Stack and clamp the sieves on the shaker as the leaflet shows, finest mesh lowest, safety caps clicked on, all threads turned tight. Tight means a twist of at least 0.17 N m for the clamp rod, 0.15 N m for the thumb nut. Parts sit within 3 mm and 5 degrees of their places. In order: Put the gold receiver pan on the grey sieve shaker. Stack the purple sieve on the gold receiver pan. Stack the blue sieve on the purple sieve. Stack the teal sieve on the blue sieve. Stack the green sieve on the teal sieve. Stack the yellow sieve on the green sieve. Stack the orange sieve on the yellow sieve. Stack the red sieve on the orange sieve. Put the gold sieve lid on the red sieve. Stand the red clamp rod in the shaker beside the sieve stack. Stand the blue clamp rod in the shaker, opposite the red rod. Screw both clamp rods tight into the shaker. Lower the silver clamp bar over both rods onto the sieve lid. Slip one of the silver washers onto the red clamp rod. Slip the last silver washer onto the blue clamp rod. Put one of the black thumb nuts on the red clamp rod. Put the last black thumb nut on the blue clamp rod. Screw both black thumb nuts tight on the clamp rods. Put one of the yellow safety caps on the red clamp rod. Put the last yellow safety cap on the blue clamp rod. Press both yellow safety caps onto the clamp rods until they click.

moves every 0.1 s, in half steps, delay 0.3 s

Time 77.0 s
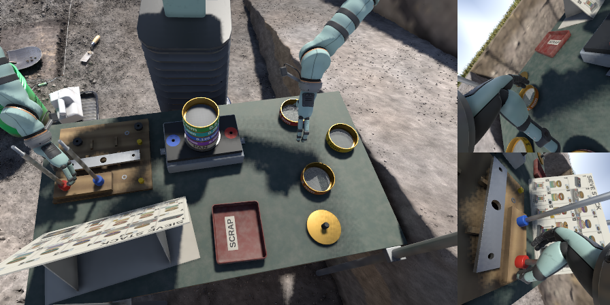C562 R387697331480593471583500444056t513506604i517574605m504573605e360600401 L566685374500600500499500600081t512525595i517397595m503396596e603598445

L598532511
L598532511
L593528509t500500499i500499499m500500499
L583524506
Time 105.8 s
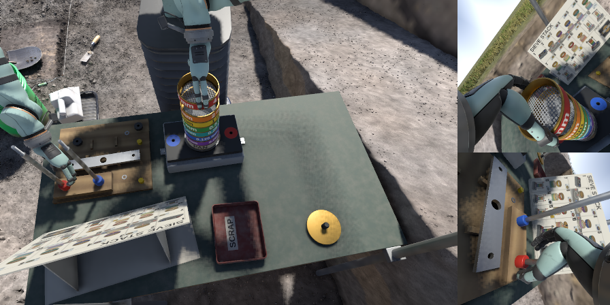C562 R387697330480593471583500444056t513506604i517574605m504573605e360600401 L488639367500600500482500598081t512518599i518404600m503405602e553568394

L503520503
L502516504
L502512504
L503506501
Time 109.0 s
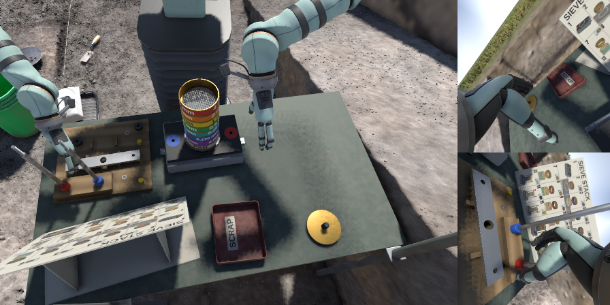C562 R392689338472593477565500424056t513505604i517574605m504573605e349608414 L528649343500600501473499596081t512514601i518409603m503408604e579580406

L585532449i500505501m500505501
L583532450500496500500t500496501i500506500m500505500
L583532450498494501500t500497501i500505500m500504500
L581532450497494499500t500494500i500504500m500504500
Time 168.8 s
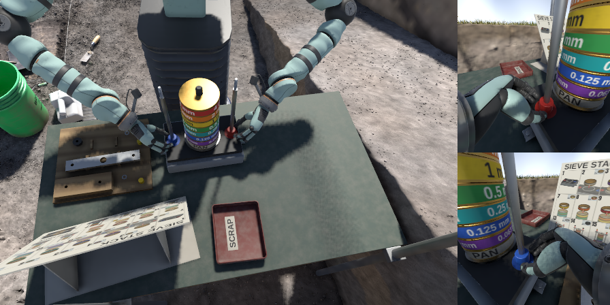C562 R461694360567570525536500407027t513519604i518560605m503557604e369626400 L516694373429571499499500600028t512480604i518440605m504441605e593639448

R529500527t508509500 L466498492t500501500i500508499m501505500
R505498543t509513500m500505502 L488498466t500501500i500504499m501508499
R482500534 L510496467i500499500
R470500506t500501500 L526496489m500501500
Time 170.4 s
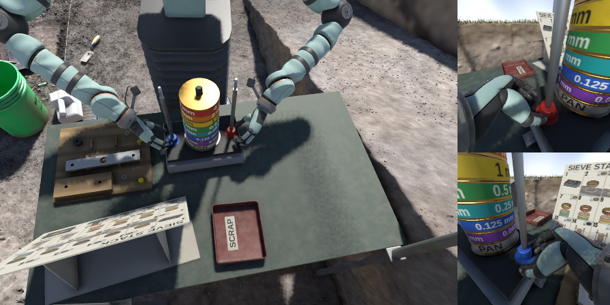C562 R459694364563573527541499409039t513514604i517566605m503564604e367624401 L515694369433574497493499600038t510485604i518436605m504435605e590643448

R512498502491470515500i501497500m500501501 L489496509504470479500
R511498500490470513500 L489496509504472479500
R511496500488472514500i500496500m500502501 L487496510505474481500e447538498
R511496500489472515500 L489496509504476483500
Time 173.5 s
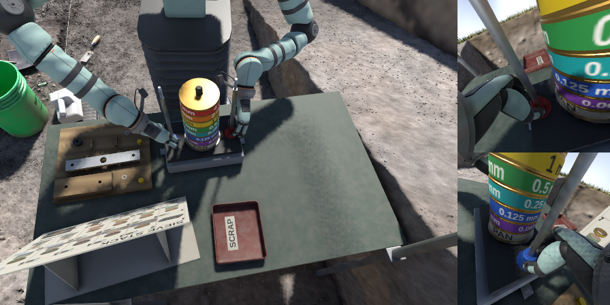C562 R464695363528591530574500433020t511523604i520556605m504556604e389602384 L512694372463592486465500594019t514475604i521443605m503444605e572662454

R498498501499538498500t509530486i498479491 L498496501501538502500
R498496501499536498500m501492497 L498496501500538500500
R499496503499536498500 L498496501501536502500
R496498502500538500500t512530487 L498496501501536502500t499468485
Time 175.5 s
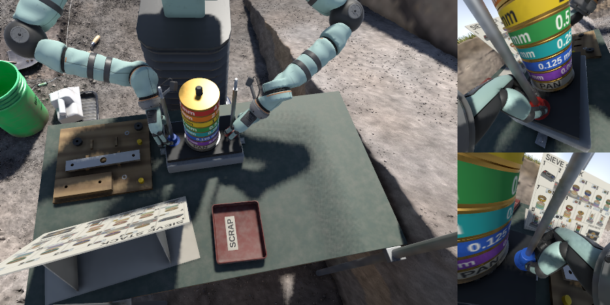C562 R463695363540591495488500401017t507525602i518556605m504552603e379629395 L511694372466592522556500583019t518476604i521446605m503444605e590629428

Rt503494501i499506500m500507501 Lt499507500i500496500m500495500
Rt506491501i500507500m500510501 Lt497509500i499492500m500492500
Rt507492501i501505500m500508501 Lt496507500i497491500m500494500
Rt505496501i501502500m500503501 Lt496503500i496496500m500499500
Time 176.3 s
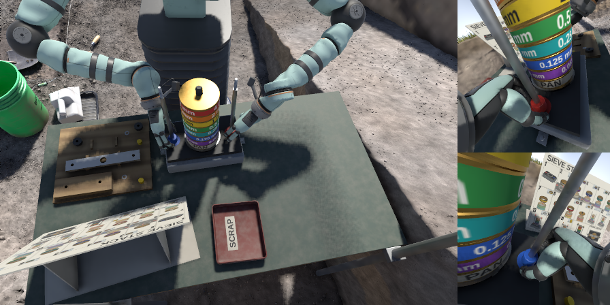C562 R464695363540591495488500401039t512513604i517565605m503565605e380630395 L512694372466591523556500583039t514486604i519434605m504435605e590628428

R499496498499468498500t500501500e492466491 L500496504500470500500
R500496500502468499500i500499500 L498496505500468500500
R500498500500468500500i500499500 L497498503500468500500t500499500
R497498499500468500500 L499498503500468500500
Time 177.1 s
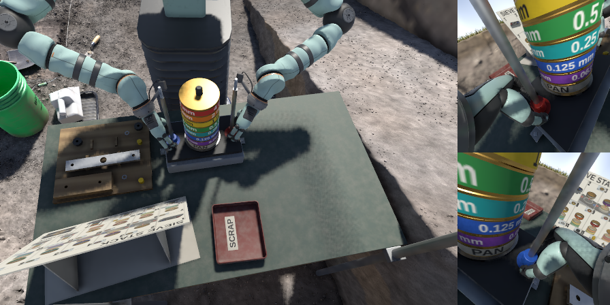C562 R464695363539591511528500404037t513515604i517564605m503564605e377619393 L512694372460591508519499598037t513485604i518436605m504436605e589638438

R499496503502496499500 L499498503500496500500
hold
R500498500500500500500t500502500i500498500m500498500 Lt500497500i500503500m500503500
Rt500508500i500492500m500492500 Lt500492500i500508500m500508500
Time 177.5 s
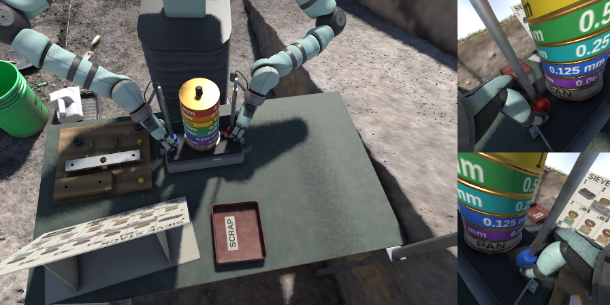C562 R464695363537591517542500409037t513515604i517564605m503564605e377615391 L512694372459591502504500600037t513485604i518436605m504436605e587645443

Rt500512500i500488500m500488500 Lt500488500i500512500m500512500
Rt500511500i500489500m500489500 Lt500489500i500511500m500511500
Rt500502499i500500499m500502499 Lt500495498i500504498m500500499
Rt502516494i500493496m500500498 Lt502483493i499512495m500503497
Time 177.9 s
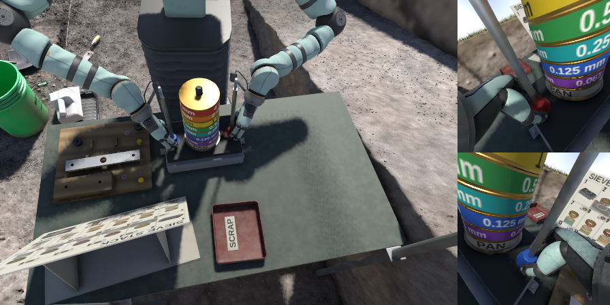C562 R464695363537591517542500409028t513519604i517559605m504560605e378614390 L512694372460591502504500600028t513481605i518440606m504441605e587645443

Rt503529488i499484493m500496497 Lt503471486i499520491m500508495
R499496503t504532485i499480492m500492496 Lt503471487i499522492m500510496
R500496500500502500500t503530487m500492497 L499496503500502500500t503470486i499525490m500513495
R500496500500516500500t504532486i499477492m501489497 L500496500500516500500t504470486
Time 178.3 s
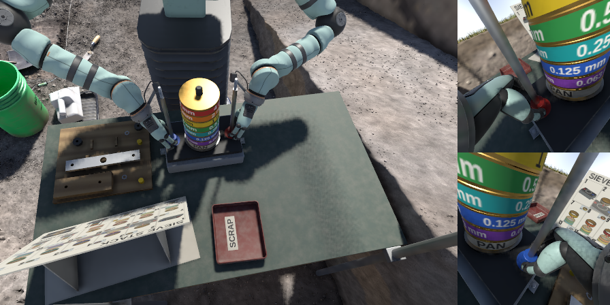C562 R464695363537591518542500409022t513522604i518556605m503557604e378614391 L512694372460591502504500600021t513476604i518442605m504442605e587645443

R499496503500530500500e496526510 L500498500500530500500
R499498503500536500500t505532485i501478491 L500498500500536500500m501512496
R497498503498538501500 L500498500500536500500
R496498502498538501500 L498498501502536499500
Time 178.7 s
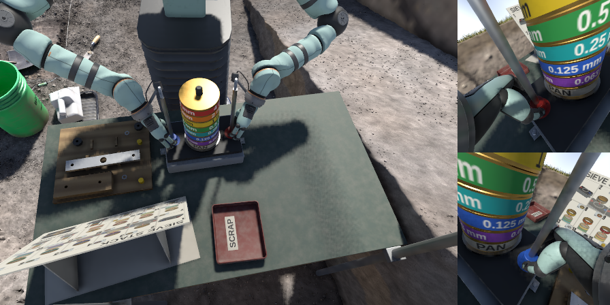C562 R465695363538591515535500406021t511523604i515556605m503556604e377616391 L512694372460591505512500599020t513475604i515442605m502443605e587643442

R499498503499538498500i497479491m500488494 L499496503502538499500t499469485i503524491m502510496
R499496503499538498500e514534507 L499496503503538501500
R499498503500536500500t512531486 L499496503503536501500
R496498502498522501500 L497494503500522500500t494469485
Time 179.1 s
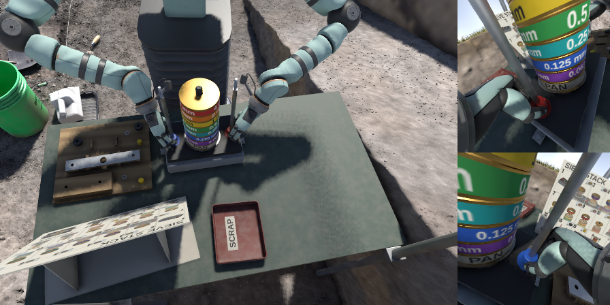C562 R464695363540591504508501400019t508524603i521554605m504556605e377623394 L512694371463592515538500592020t517476604i514443605m502445604e590633434

Rt516532486m500488495 L496494506
Lt491469484m501508497
hold
Rt514525492i502483494m500491497 Lt496476490i500518494m501507498
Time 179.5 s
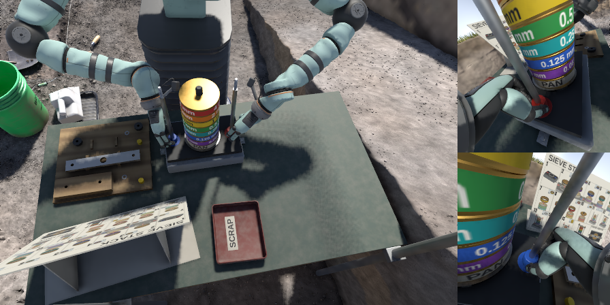C562 R465694363541591496489501401019t504524603i515555605m504556604e379629395 L512695371466591522555500584019t521476604i517443605m503445604e590626427

Rt505509498i501494498m500497499 Lt496492498i500506499m501502500
Rt499500500i499501500m500501500 Lt500501500i500499500m500499500
Rt499499500i498501500m500502500 Lt500501500
Rt500499500i498502500m500502500 Lt500502500i500499500m500498500
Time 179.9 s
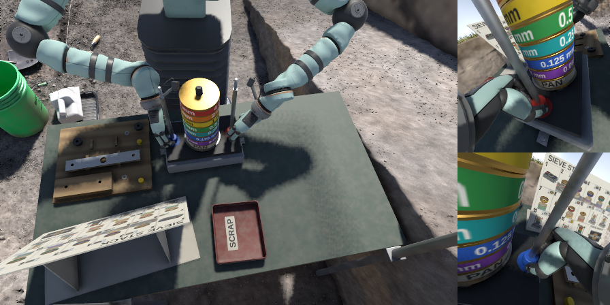C562 R464694363541591496489500401020t505524603i517555605m504556605e379629395 L512695371466592521555501584019t521476604i516443605m502445604e590626427

Rt500498500i499502500m500502500 Lt500502500i500499500m500498500
Rt502493500i499505500m500505500 Lt499507500i500495500m500494500
Rt505492501i501507500m500505500 Lt496508500i501494500m501492500
Rt506495501i502504500 Lt494506500i501496500m501493501
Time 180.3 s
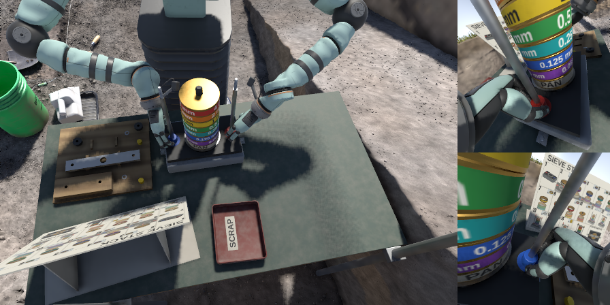C562 R464694363541591495488500401025t504521603i515558605m504558605e379630395 L512694372466591522556500583024t521477604i516439605m502443604e590626426

Rt505498501 Lt494503500i501500500m501498501
R497496503t504499500i502501500m500502500 L500494500t496502500m500500501
R486486504 L510484493t497502500
R471474504t501498500i501503500m500503500 L522470486500502500500t498503500i500499500m500498500
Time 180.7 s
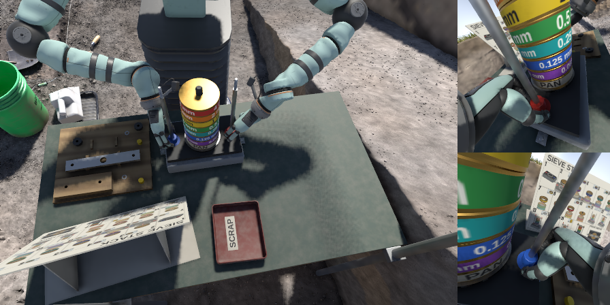C562 R464695363541591495488500401037t509514604i516564605m504563605e379630396 L512694372466591523556500583038t517485604i517434605m503435605e590626426

R451466501501498502500 L531448480499504498500i500498500
R434466498500496504500t501497500i500503500m500503500e448450511 L533430480496506495500
R421484488499490513500e452444509 L525422492492510492500
R414504478500484520500t501497500i500502500m500502500e459448511 L517420504492512492500
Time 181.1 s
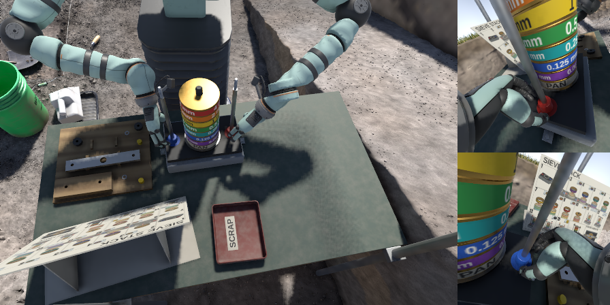C562 R460691363540591495488500401040t512513604i518566605m504566605e376628396 L516690369467591523557500582040t513487604i518435605m503434605e591623426

R414514471499482522500i500502500e466456512 L527422517492510492500
R413518469499482524500t500497500i500502500m500502500e474460511 L540422527493510494500
R414518471499482524500i500502500e478464509 L546428531490516491500
R415516473499482522500i500502500m500502500e483466507 L546436533485522485500
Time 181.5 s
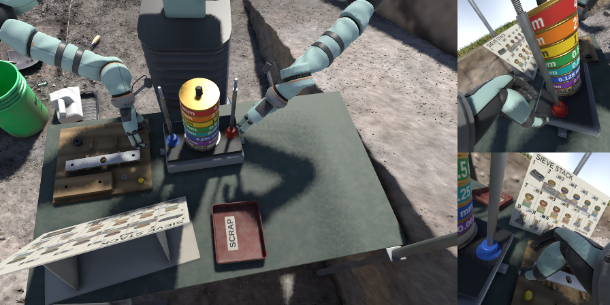C562 R443690359531595498497499400046t513510604i518568605m504569605e365617399 L522674368473594520562501578042t513488604i518433605m503433605e595612427

R415518473499482522500t500498500i500502500m500502500 L547438534484524483500
R417518472499484522500i500502500m500502500 L552432536484526483500
R429514476500486520500t500498500 L558430539482526484500
R447508483500490515500 L558432539485524485500
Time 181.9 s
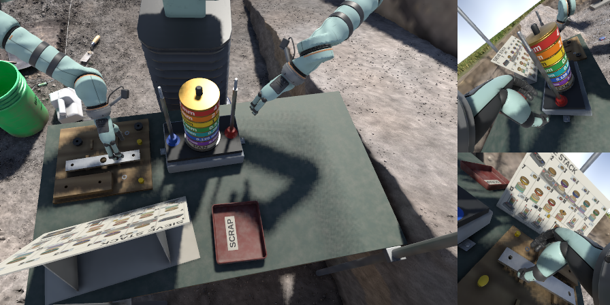C562 R423694353514599500511498401050t513508604i518571605m504570605e360609401 L532659374484598513572502569042t513488604i518433605m503433605e601599437

R471502493499494509500 L549444534488518488500
L538458527492514492500
L521476515
R500498500 L507490506499502498500
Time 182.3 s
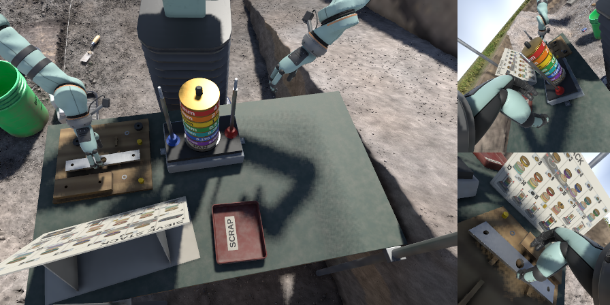C562 R409698348501600500521500402053t513506604i518572605m504572605e358605403 L544644382497600503583501555042t513488604i518433605m503433605e603584450

hold
L500498500
R502498504t500501500i500499500
R500508504
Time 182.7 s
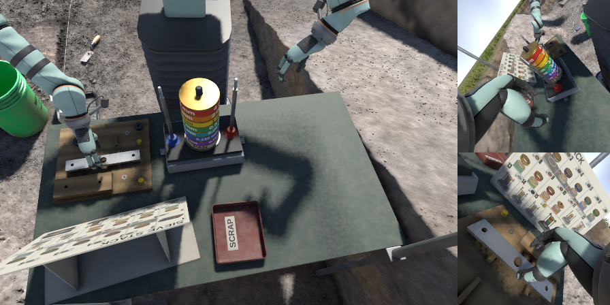C562 R409698348500600500522500402054t513506604i518572605m504572605e358604403 L548640384500600500586500551042t513488604i518433605m503433605e602577456

R500518504500502500500t500503500i500498500m500498500
R500528504t500508500i500496500
R500534504t500503500i500498500
R502530504t500506500i500497500m500498500
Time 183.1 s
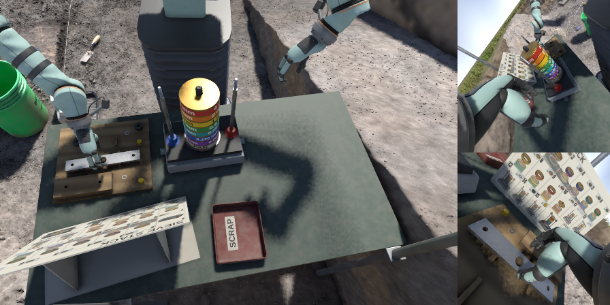C562 R409700348500600500521500402053t513507604i518572605m504572605e358605403 L548641384500600500586500551042t513488604i518433605m503433605e602577456

R499522503t500499500i500499500
R499512503e508508494
Ri500501500
hold
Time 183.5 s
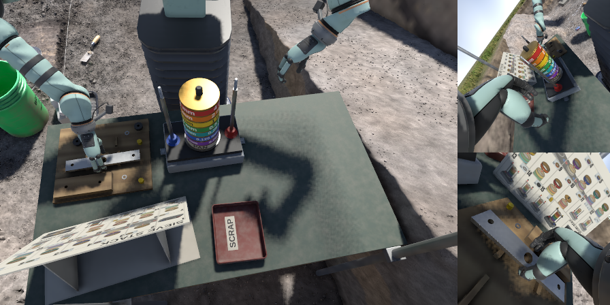C562 R409707348500600501521500402044t513513604i518568605m504570605e359611402 L548641384500600500586500551042t513488604i518433605m503433605e602577456

R501496502t500503500i500497500m500498500
Rt500505500i500491500m500492500
Ri500490500m500489500
Rt500504500i500495500m500496500
Rt500504500i500501500m500496500
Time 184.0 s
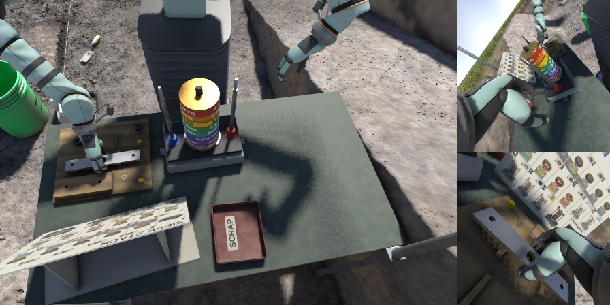C562 R409708348500600500521500402045t513511604i518568605m504569605e360612402 L548641384500600500586500551042t513488604i518433605m503433605e602577456

Rt501512498i500492498m500497499
Rt502525494i499482495m500492498
Rt503534488i499476492m500488496
Rt503533487
Rt504535486i499476491m500487495
hold
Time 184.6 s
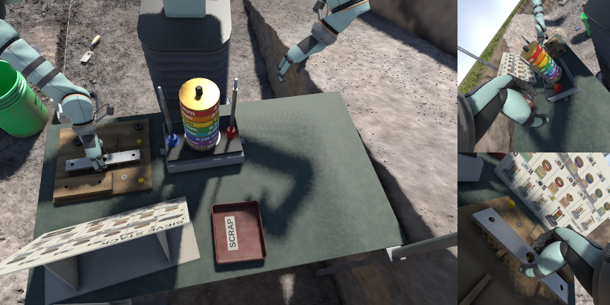C562 R409708348500600500521500402032t513516604i518560605m504561605e360612402 L548641384500600500586500551042t513488604i518433605m503433605e602577456

Rm500487496
Rt503532488i501477492m501488496
R498492501t502527491i502481494m501491497
R498468501t501522494i502484496m501492498
R501438502t500519495i501486497m500493498
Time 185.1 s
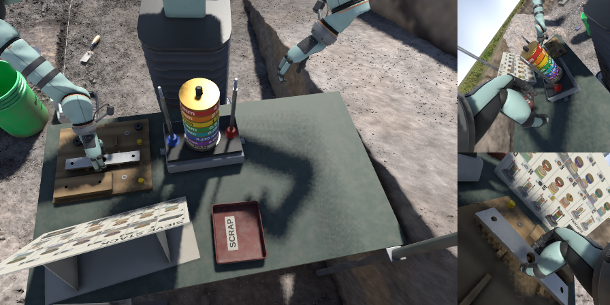C562 R409708348500600500521500402030t513517604i515559605m503559605e360612402 L548641384500600500586500551042t513488604i518433605m503433605e602577456

R501410502t500517496i500488497m500494498
R499394503500502500500t500515497i500489498
R499388503t500518496i500488497e486418513
R501388502t501524494i500484496m501492498e489416515
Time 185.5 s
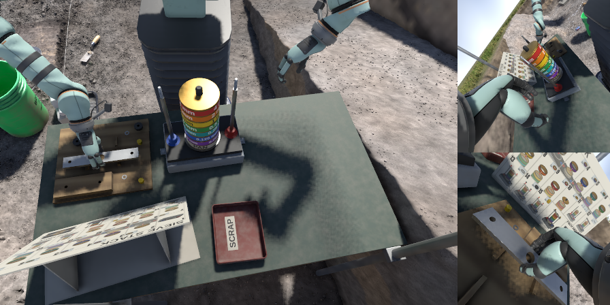C562 R409701348500600500521500402031t513517604i517559605m503560605e359607402 L548641384500600500586500551042t513488604i518433605m503433605e602577456

R505388502500500500500t502527492i500483495m501491497e493424518
R512388503t503528491i499482494e495430519 Le501504497
R520388507e498436520
R525392509t503526492i499483495e506442515
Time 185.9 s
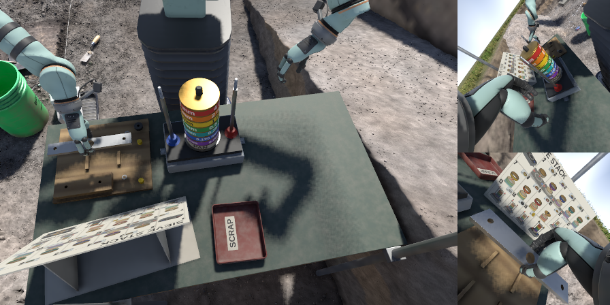C562 R409678348500600500520500402031t512516605i518559606m503560605e355590406 L548641384500600500586500551042t513488604i518433605m503433605e602577456

R534394509
R546398511t503525493i499484495
R556404513500502500500t503523493i499485495m499491497
R563410515t503522494i499486496m499492497
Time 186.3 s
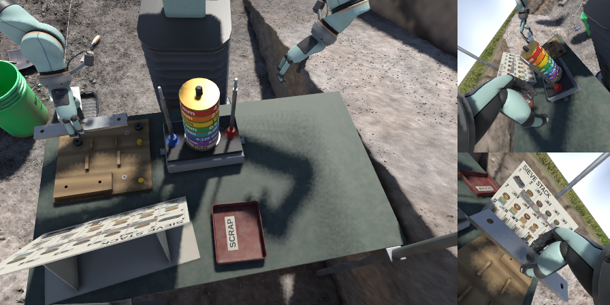C562 R413655349500600500520500402031t512516604i518559606m504560605e354576411 L548641384500600500586500551042t513488604i518433605m503433605e602578456

R572420517t503521494
R580428520t503522494e553452476
R588438524t503523494e564452471
R594448523t503524494i499485496e569456469
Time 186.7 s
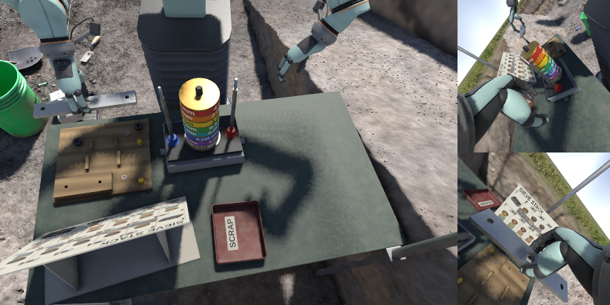C562 R424635352500600500519500402031t512516604i518559605m503560605e358566410 L548641384500600500586500551042t513488604i518433605m503433605e602578456

R597456524t502525493e580458468
R600462525e586462472
R600470525e591468474
R600476525e595472479
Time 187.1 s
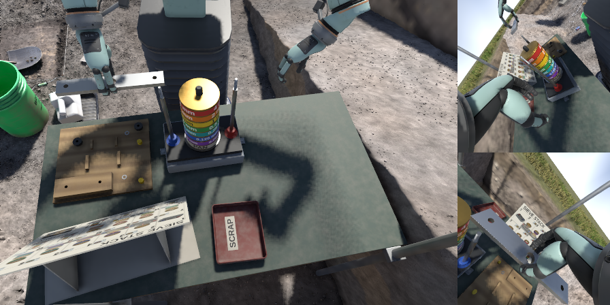C562 R444622356500600500519500402031t513516604i518559605m503559605e372556404 L548641384500600500586500551042t513488604i518433605m503433605e602578456

R600484525499502498500
R598498526
R588524524
R571546520
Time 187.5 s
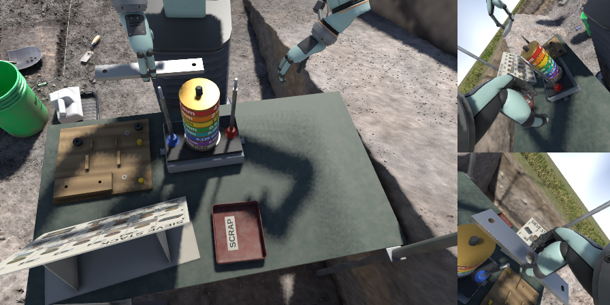C562 R466616362500600500519500402031t513516604i517559606m503559605e392548399 L549641384500600500586500551042t513488604i518433605m503433605e602578456

R542554513
R513550505
R499528503
hold
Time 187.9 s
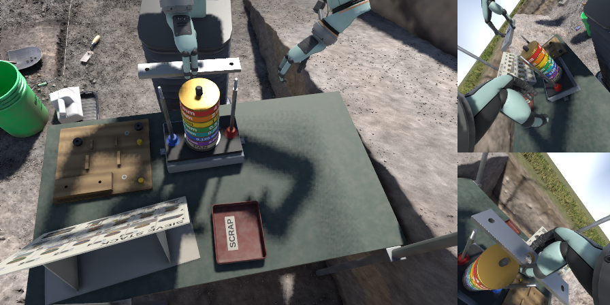C562 R486621366500600500517500402031t513516604i517559606m503560605e413547396 L549641384500600500586500551042t513488604i518433605m503433605e602578456

hold
R497496503
R499498503
R496506502501498497500
